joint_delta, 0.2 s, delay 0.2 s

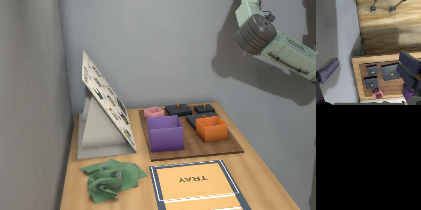R joints -27 115 54 119 50 105 74, 455 -218 240, 0 0 -100, 0 100 0, 120. Torso joints 583. Base. Camera 835 1383 620, -1 -94 -34, -100 2 -4

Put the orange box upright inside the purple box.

R426444500533535519534460 B500500500
